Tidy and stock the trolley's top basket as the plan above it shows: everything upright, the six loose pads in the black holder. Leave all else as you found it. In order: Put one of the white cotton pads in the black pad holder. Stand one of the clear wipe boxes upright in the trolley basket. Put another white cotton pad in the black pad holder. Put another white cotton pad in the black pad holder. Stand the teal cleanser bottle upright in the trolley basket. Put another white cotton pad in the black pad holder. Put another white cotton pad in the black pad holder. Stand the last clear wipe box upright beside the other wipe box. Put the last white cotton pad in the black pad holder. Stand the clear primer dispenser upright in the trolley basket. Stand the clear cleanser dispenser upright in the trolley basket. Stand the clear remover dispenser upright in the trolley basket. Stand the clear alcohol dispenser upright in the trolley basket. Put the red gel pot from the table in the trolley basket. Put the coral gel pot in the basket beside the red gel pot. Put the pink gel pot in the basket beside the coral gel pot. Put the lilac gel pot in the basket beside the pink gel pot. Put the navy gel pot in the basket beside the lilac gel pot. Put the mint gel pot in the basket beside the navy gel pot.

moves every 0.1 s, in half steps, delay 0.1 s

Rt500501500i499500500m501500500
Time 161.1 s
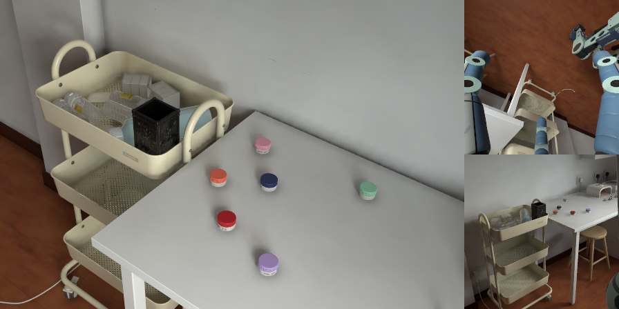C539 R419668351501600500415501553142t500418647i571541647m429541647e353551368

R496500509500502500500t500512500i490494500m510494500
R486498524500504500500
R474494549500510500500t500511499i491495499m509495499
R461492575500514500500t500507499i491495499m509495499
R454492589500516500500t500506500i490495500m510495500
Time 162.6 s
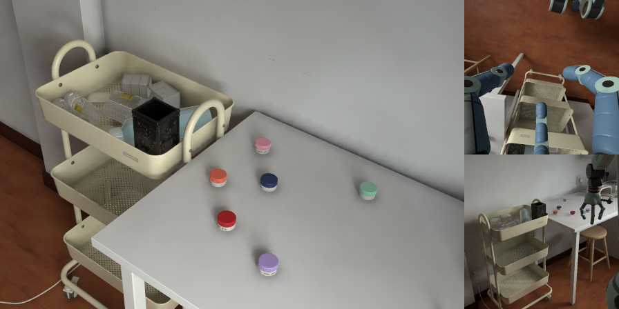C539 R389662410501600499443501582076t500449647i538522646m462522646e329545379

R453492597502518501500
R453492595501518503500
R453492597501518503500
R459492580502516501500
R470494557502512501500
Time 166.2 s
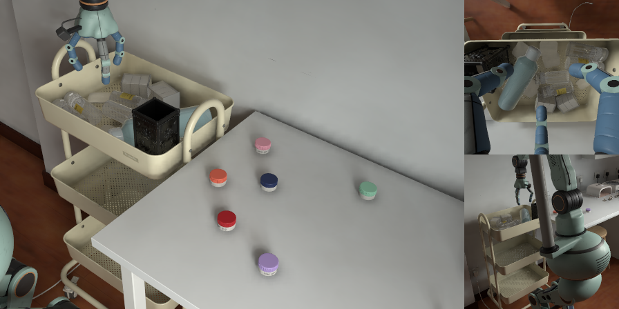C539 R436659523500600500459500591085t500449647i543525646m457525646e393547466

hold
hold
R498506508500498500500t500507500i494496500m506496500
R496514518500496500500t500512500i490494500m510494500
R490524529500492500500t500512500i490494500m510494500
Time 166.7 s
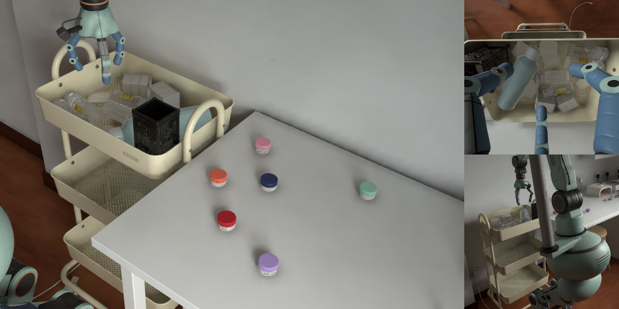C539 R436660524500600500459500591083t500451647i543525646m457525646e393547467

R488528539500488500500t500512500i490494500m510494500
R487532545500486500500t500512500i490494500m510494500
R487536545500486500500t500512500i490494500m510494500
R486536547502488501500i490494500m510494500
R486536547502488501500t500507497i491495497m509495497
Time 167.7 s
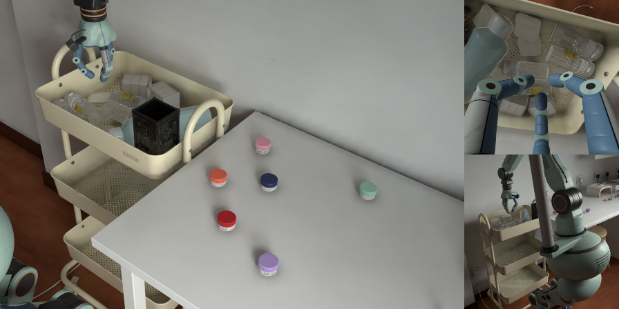C539 R429677546500600500440500580017t500483644i514508643m486508643e400558487

R486536547500486500500m489507506
R487534545503488499500i507504503m493504503
R485534544503488499500
R487534545500486500500
R486536547500486500500
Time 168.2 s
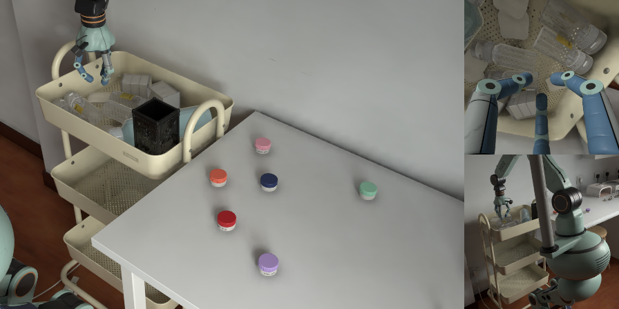C539 R425687559500600500430500572030t500477647i520511647m480511646e402567498

R487536545502488501500
R487536545502488501500
R487534545500486500500
R487532540501488498500
R490526533503490499500
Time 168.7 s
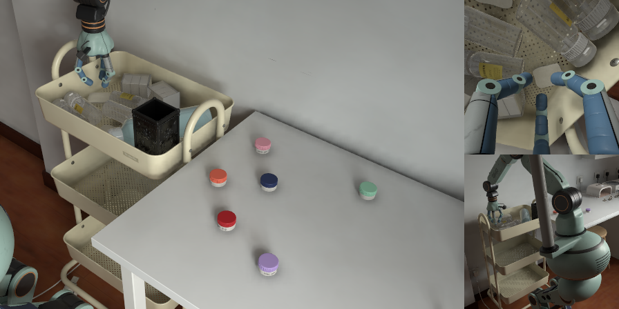C539 R422697571500600499422500562030t500477647i520511646m480511646e402578509

R493516523502494501500
R497508512
hold
hold
hold
R498506499
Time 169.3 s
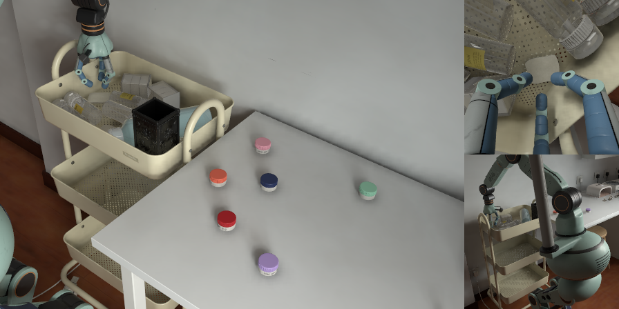C539 R420701577500600500419500558030t500477647i520511646m480511646e402582513

R498516499500498500500
R497530501
R497538501
R498536499
R498532499
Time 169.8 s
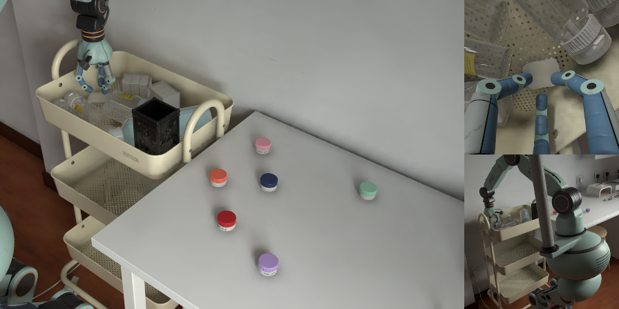C539 R420707577500600500418500558030t500477647i520511646m480511646e402586515

R500520500
R500510500
R500506500
hold
Rt500506500i496498500m504498500
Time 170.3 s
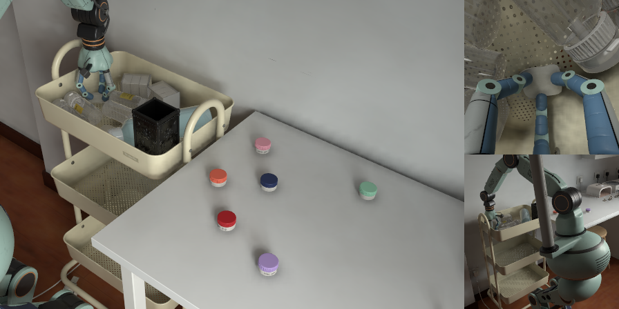C539 R419711577500600500418500558030t500477647i520511646m480511646e402588516

hold
Rt500506500i496498500m504498500
Rt500506500i496498500m504498500
Rt500505500i496498500m504498500
Rt500505500i496498500m504498500
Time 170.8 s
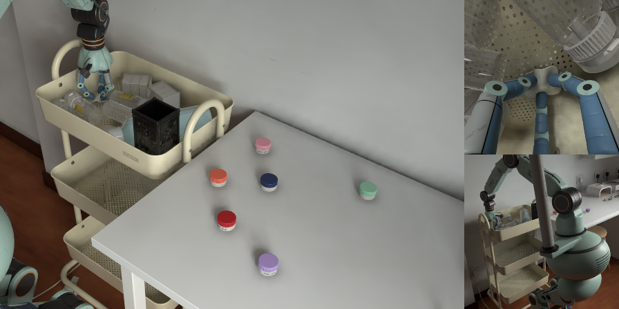C539 R419711577500600500418500558018t500485647i516509647m485509646e402588516

Rt500505500i496498500m504498500
Rt500505500i496497500m504498500
Rt500505500i496497500m504497500
Rt500505500i495497500m504497500
Rt500506500i495497500m505497500
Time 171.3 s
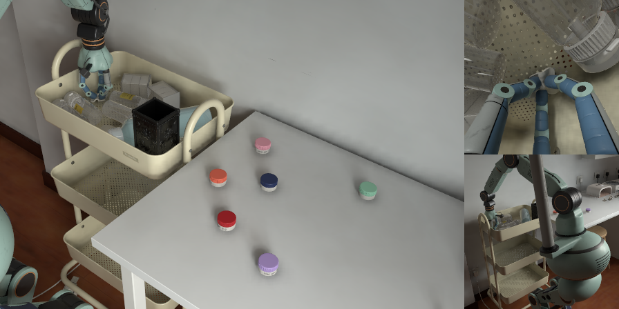C539 R419711577500600500418500558008t500491647i511507647m489507647e402588516

Rt500502499i494496499m506496499
Rt500505498i495497498m504497498
Rt500510496i490494495m509494495
Rt500513494i486492492m513492492
Rt500514493i485491491m515491491
R500504500
R500496500
R500484500
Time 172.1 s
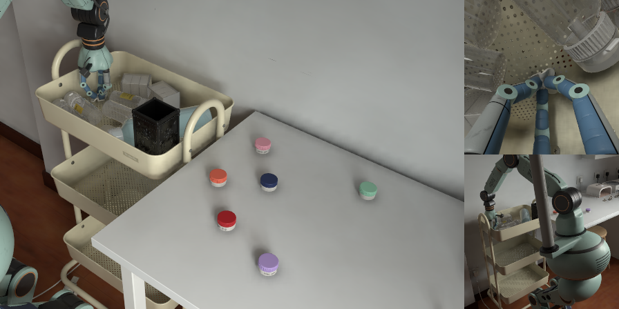C539 R419711577500600500418500558005t500493648i510507648m490507648e402588516

R500466500
R498454499
R500460500
R500474500
R500488500
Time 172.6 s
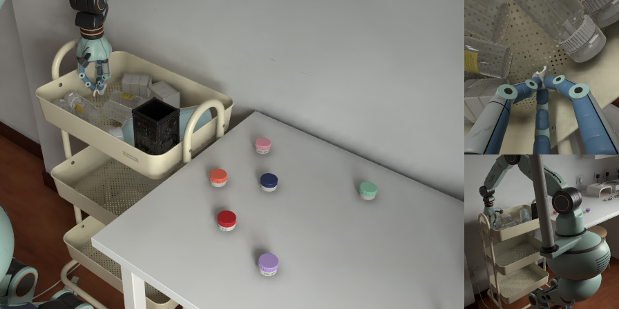C539 R419703577500600500418500558005t500493648i510507648m490507648e401583513

R500496500
hold
hold
R502480496500504500500
R506454492500510500500
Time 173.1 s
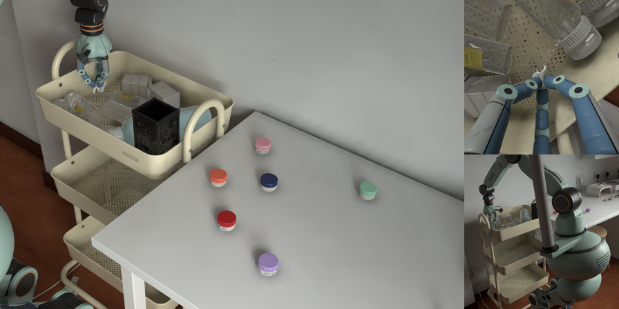C539 R419701577500600500419500558005t500493648i510507648m490507648e401582513

R515424478500516500500
R527406464500522500500
R537404447500524500500
R548414434498524499500
R555428424498524499500
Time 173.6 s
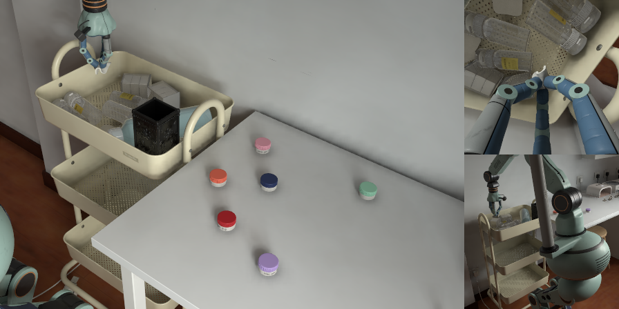C539 R426679567500600501430500572005t500493648i510507648m490507648e401569501

R560436418500526500500
R563448413499526502500
R564454409497526501500
R564464409498524499500
R564470409498524499500
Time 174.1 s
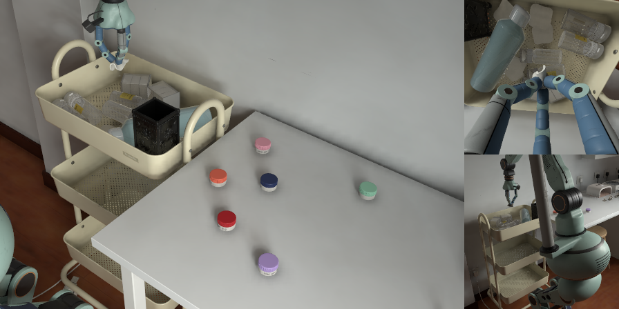C539 R443664544500600501449499586005t500493648i510506648m491508648e402556483

R568476406498524499500
R571480405498524499500
R569488405498524499500
R568498406498524499500
R557516421498522499500
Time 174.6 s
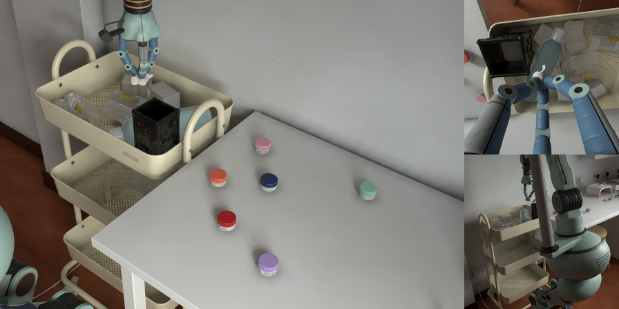C539 R461658518500600501470499595005t500493648i510506648m491508648e403551471

R545534440498516499500
R526550466498510499500
R511558487
R501550498
R500536500m513490492
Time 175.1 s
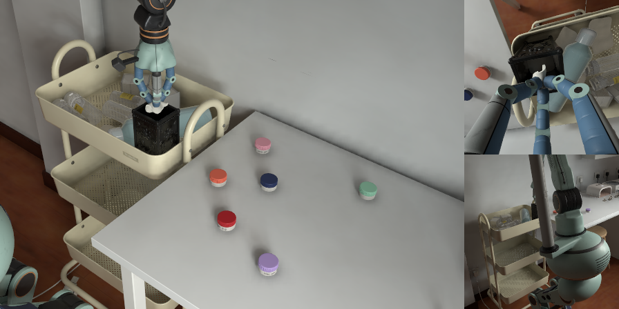C539 R469670506500600500480500598005t500493648i510506648m491508648e410553470

R500518500t500507495i490494493m508492494
Rt500497497i499499496m500497497
Rt500490498i505503498m494501498
Rt500490499i506503499m493502499
Rt500491500i506504501m493503501
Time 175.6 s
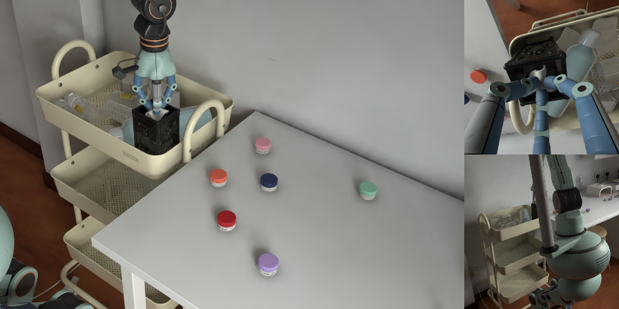C539 R469673506500600500480500598011t500486646i512507646m489507646e412555472

Rt500497500i503502501m496502501
Rm499501500
Rt500501500
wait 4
R500486500
R498474504500498500500t500493501i506503500m494503501
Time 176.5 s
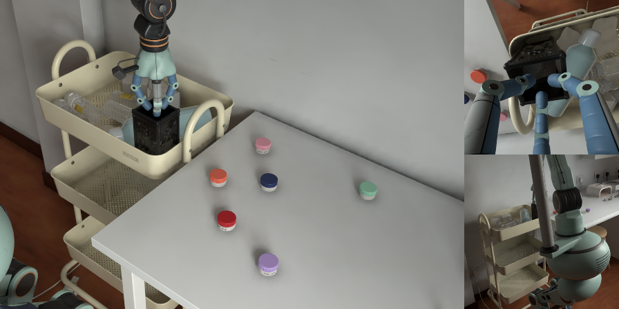C539 R469673506500600500480500598021t500482646i516509647m484509646e412555472

R493468519500488496500t500481501i516509500m484509501
R488470539499480493500t500473500i524514500m476514500
R480482559498472490500
R475500570497466488500
R474510576498464486500
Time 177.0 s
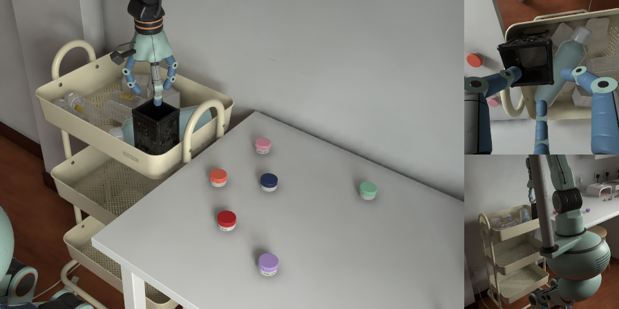C539 R467666514505600499467502594068t500457647i536521647m464521647e407553472

R474514576498464486500
R472516575495464487500
R474516572495466488500
R476518573495466487500
R475520574495464487500
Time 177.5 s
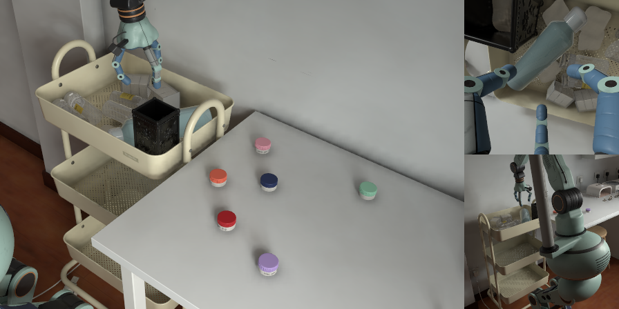C539 R460669534518598499439512578078t500454647i541524647m459524646e405556481

R473522574493464488500
R473524574491466487500
R474522572491468487500
R475524570491466487500
R477526571489466486500
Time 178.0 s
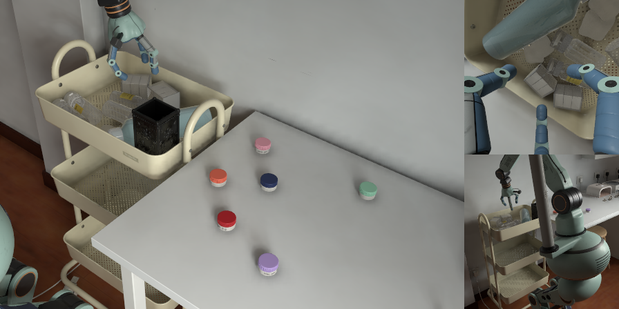C539 R453675554530595499420526553078t500454647i541524647m459524646e403563493

R476528573489466486500
R475530570487468485500
R476534568486468487500
R477540565486468487500
R479544557486468487500
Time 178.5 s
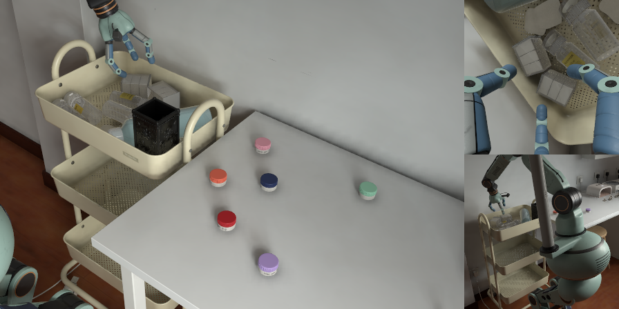C539 R447683574543591499412542522078t500454647i541524647m459524646e400575507

R484540541489476490500
R492530525493484492500
R497516512495490496500
hold
hold
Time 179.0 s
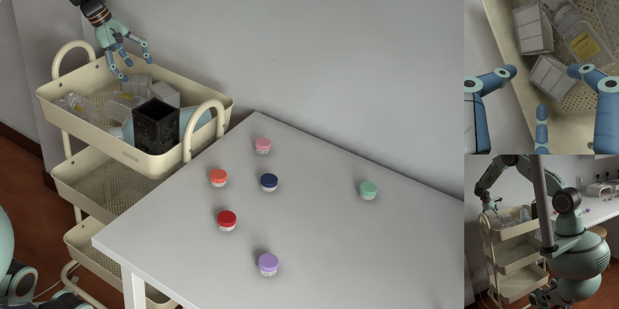C539 R444692584550587499413550501078t500454647i541524647m459524646e398585516

hold
R502508501
R504516500
R511528501
R516534503
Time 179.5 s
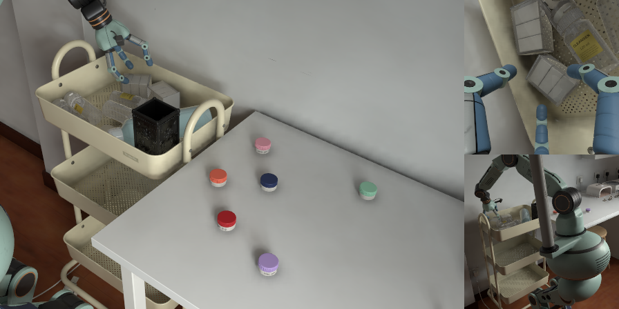C539 R445694584550587499413550500078t500454647i541524647m459524646e398586517

R519536503
R517532502
R512522499
R506512501
hold
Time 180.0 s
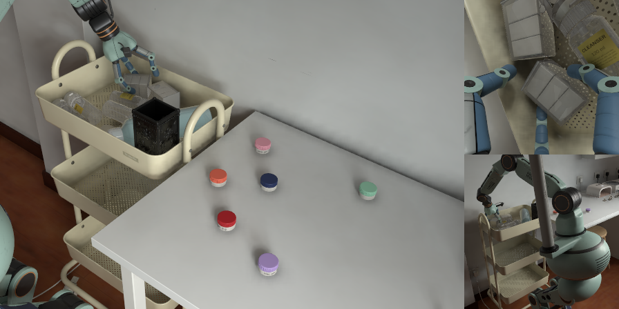C539 R449702584550587499413550500078t500454647i541524647m459524646e401592519

hold
Rt500506500i495497500m505497500
Rt500502500i498499500m502499500
Rt500504500i495497500m505497500
Rt500505500i496497500m504497500
Ri496497500
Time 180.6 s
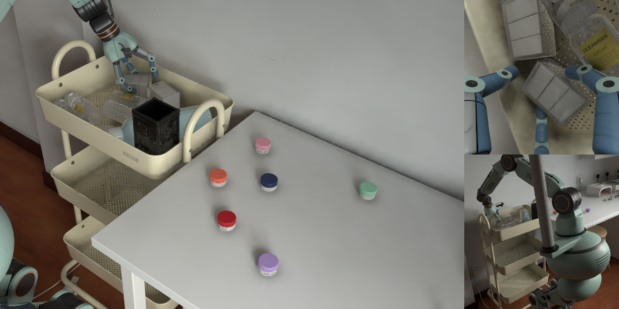C539 R449702584550587500413550500072t500457647i538522647m462522646e401593519

Rt500505500i495497500m504498500
Rt500504500i499500500m504498500
Rt500502499i496498499
Rt500502499i495498498m504498499
hold
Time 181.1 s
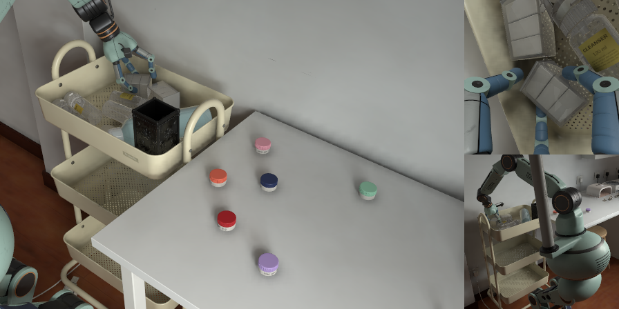C539 R449702584550587500413550500061t500464646i535520647m466519647e401593519

Ri496499499
hold
hold
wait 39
R493500501
R484500501
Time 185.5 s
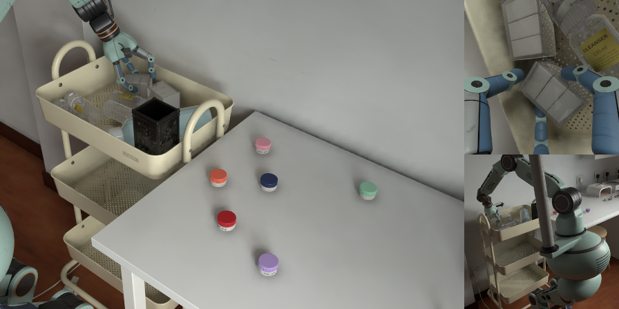C539 R449702584550587500413550500060t500465646i534518646m466518646e401593519

R470500501
R463498502
R467498504
R477500502
R488500501t500497501i498500500m501501500
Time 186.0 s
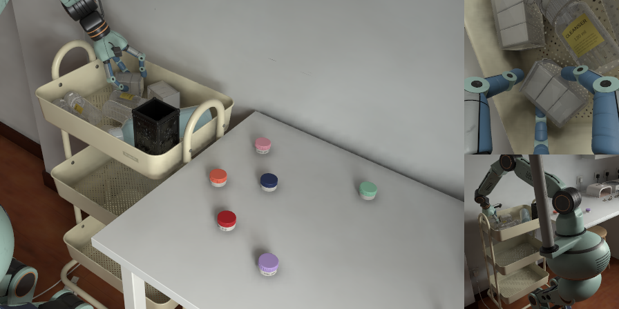C539 R442702585550587500413550500060t500465646i534518646m466518646e397592520

Rt500492501i503503500m497503500
Rt500489500i506505500m494505500
Rt500491500i506505500
hold
Ri502501500
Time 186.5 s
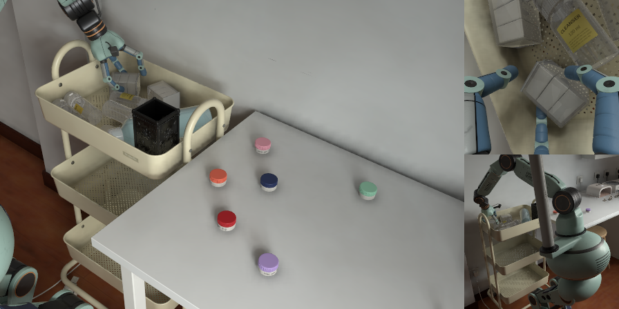C539 R440702585550587500413550500074t500455646i539522646m461522646e397592520

hold
hold
hold
R494490499
R487478500
R482462500504506500500
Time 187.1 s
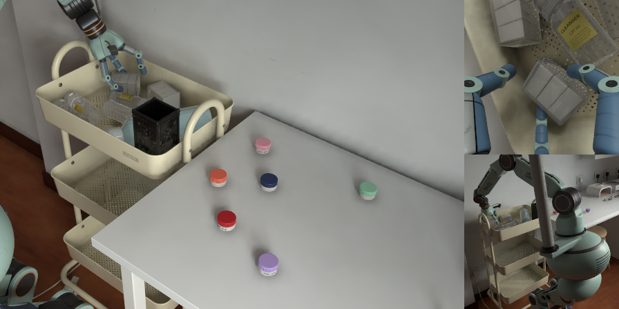C539 R439701585550587500413550500078t500453646i540523646m460523646e396591520

R480452499510516503500
R487448500521538503500
R495452502531558504500
R502456501537570507500
R509456500539574508500
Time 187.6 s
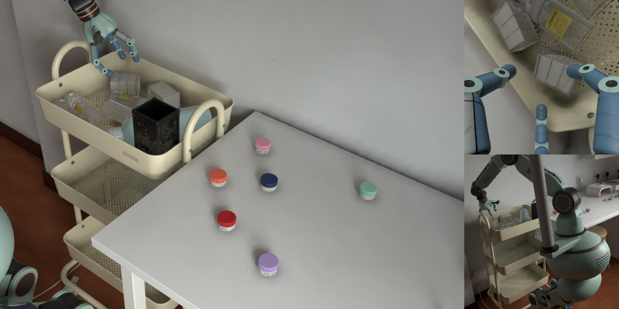C539 R436688585548588500419544538078t500453646i540523646m460523646e394583516

R518466500539576508500
R524480501539578508500
R526502502537578507500
R524522501535576506500
R521538499534578508500
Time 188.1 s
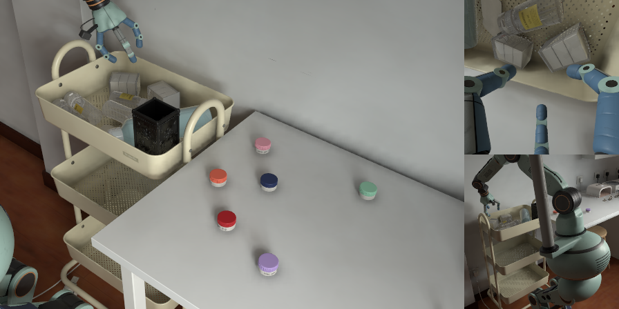C539 R441683585541591500467515593078t500453646i540523646m460523646e397580513

R515542501534580508500
R511544501532580507500
R504542500529574505500
R503534499522558504500
R502522501516540503500
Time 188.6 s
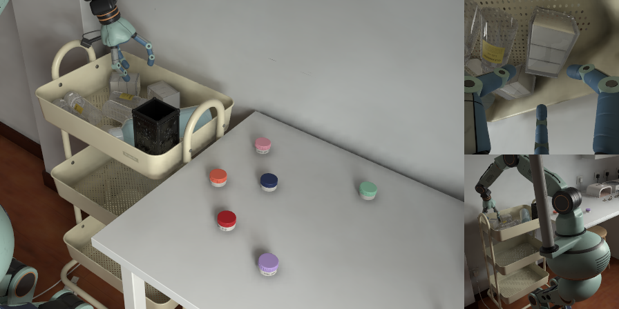C539 R444695585535594499536487593078t500453646i540523646m460523646e401587516

R500510500508520502500
hold
R500500500
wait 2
R503508499500500500500
R505516498
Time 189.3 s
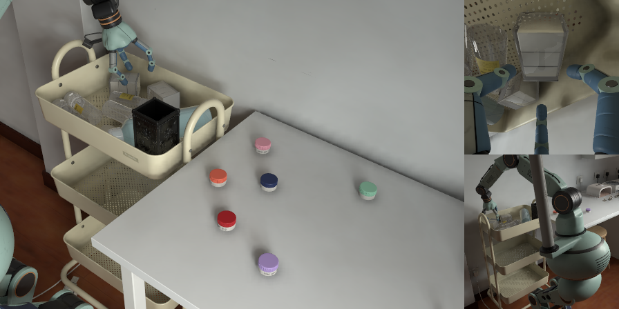C539 R444697585534594500547483586078t500453646i540523646m460523646e402588516

R510528498
R514538498
R514540498
R511534501
R509522500
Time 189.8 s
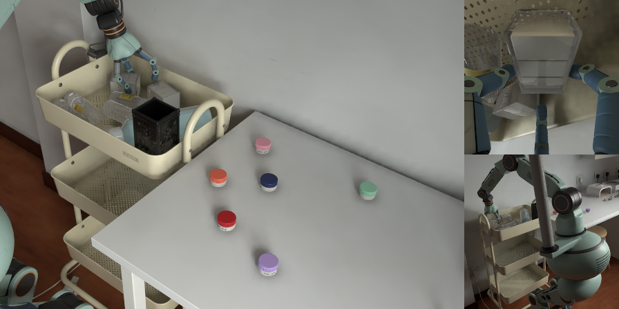C539 R447704585534594500548483586078t500453646i540523646m460523646e404593518

R506512501
hold
R500502500
Rt500506500i495497500m505497500
Rt500501500i498499500m502499500
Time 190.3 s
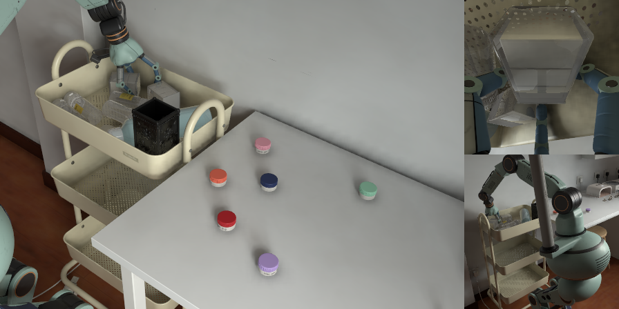C539 R448708585534594500548483586078t500453646i540523646m460523646e405596519

Rt500502500i497498500m503498500
Rt500505500i496498500m504498500
Rt500505500
Rt500505500i496498500m504498500
Rt500505500i496498500m504498500
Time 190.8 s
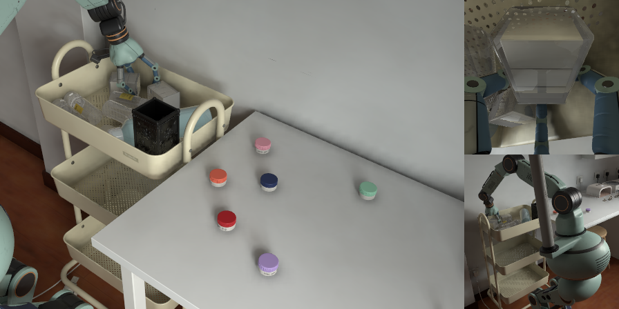C539 R448708585534594500548483586066t500459647i536521646m465521646e405596519

Rt500502500i498498500m502499500
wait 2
R500494500i499498500
R500486500m499500500
R498474499501500507500
R498466499501500516500t500500499
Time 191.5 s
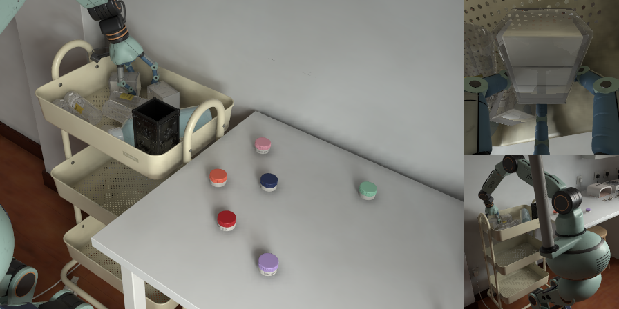C539 R448706585534594500547483586063t500460647i535521647m467519646e405595519

R501462498498502530500
R500466500499502544500
R499470502500500549500t500501500i500499500
R497470501501500552500
R497472501500500551500
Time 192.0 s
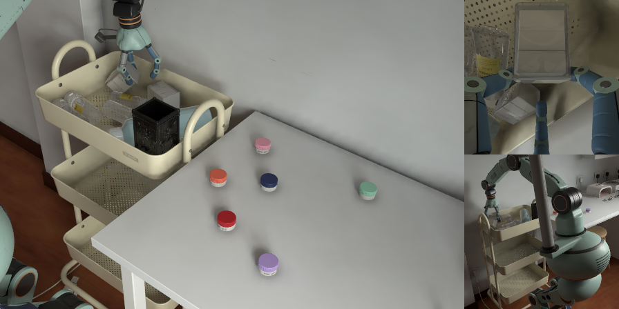C539 R447698585505600500551498586064t500459646i535520647m467519646e412593515

R499474502500500549500
R499478502500500540500i499499499
R498486499500500527500
R498494499500500513500
hold
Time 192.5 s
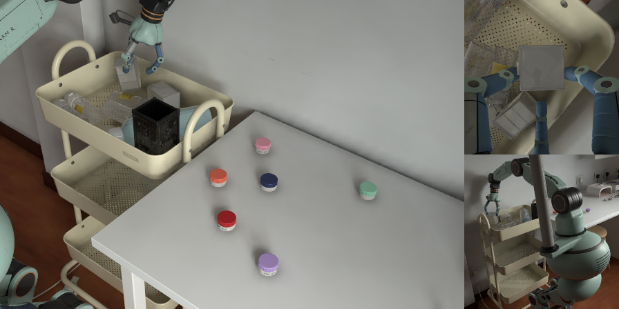C539 R445691585468595500548516586064t500460646i535521646m467519646e422604515

hold
hold
hold
hold
hold
